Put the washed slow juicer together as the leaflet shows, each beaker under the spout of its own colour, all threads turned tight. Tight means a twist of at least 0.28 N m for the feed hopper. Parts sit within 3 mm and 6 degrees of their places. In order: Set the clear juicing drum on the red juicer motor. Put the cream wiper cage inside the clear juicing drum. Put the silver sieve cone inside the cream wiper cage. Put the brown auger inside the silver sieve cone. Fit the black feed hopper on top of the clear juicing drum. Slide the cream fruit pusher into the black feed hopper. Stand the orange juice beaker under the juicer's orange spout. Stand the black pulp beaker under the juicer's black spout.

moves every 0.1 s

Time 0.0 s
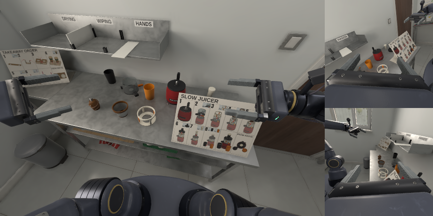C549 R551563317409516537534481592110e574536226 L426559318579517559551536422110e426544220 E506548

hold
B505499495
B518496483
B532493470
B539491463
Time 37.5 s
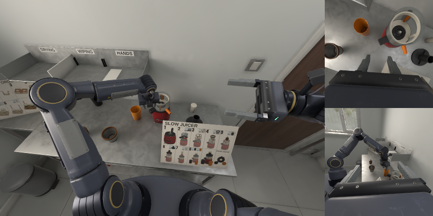C549 R551563317408516537534481592110e574536225 L478638370494596529598500520050e422560312 E506548

L457514474499497500500
L456519481500497500500e475495476
L456522486500497500500
L455524489500497500500
L457524490500497500500
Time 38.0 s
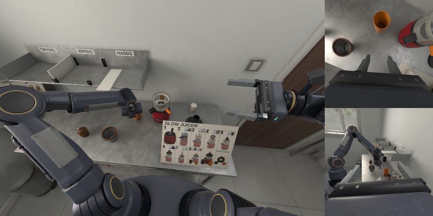C549 R551563317409516537534481592110e574536226 L454650362493596528597500525050e409556299 E506548

L457524490500497500500
L456525490501497500500
L456525490501497501500
L456524489500497501500
L456524488500497500500e485507488
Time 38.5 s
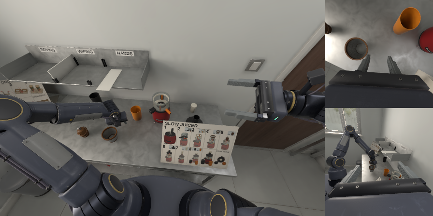C549 R551563317409516537534481592110e574536226 L430664357491596528595500531050e402557291 E506548

L455524488501496500500e484508487
L457522487501497500500e487507489
L460520487501497500500e488507490
L468517489
L478513492500498501500
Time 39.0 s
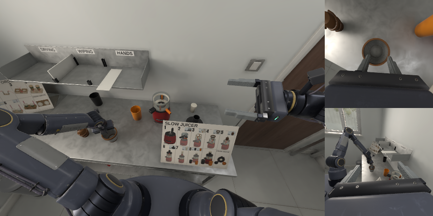C549 R551563317409516537534481592110e575536226 L409675351490595529593499536050e394561286 E506548

L489506496500499501500
L497501498
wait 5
L501499499
hold
hold
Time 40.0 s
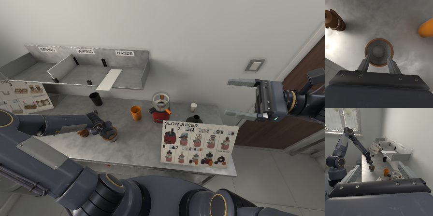C549 R551563317409516537534481592110e575536226 L408676350489595529593500536050e394562286 E506548

hold
L500506504
L500513507
L500516507
L498515505
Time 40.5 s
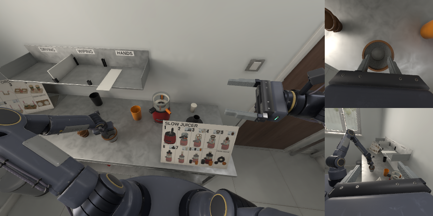C549 R551563317409516537534481592110e575536226 L407682353489595528593500536050e392566289 E506548

L498512503
L500509502
L500504501
hold
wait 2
L500500499500500500532
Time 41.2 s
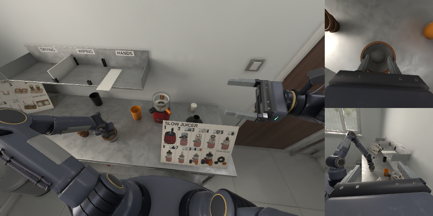C549 R551563317409516537534481592110e575536226 L407685354489595529593500536050e391570292 E506548

hold
hold
hold
hold
hold
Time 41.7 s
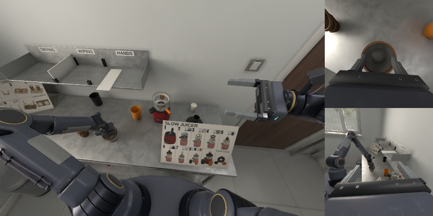C549 R551563317409516537534481592110e575536226 L407685354489595529593500536074e391570292 E506548

hold
hold
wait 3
L504489500
L510479501501501500500
L522471504501504500500
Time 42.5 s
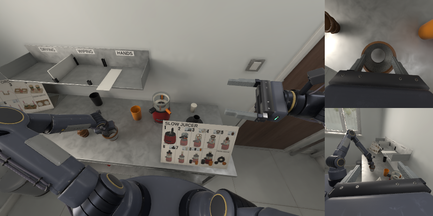C549 R551563317409516537534481592110e575536226 L410680355489595529594500535075e392567291 E506548

L533467506500505500500e512484497
L541464506500506500500e514484498
L542464505500506500500e515484498
L543464505500506500500e515485499
L543464504500506499500
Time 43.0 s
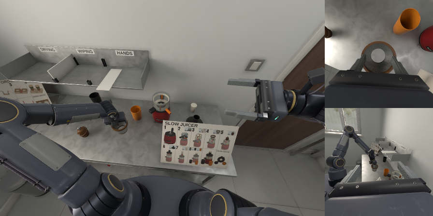C549 R551563317409516537534481592110e574536226 L432660358493595530597500524075e400558290 E506548

L542464504500506499500
L542463505500506500500
L542464506500507500500
L542465507501506499500
L542466509501506499500
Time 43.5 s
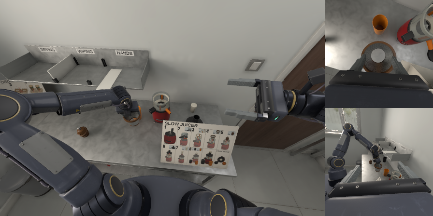C549 R551563317409516537534481592110e574536226 L455641362497595531599499513075e408552291 E506548

L542466511500506500500
L543467513500506500500e512505523
L543470516500506499500
L541473521500506499500
L540476525501506500500
